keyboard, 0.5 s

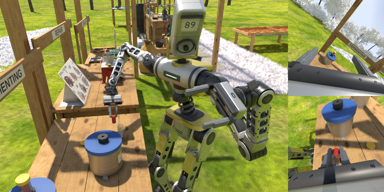R -199 670 1124, 8 64 -76, -99 0 -11, 23. L 146 310 551, -96 7 -26, -27 -42 87, 110. Base. Camera 828, -1 44 90, 100 3 0

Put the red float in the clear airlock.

R> d32 f21 s10 x3
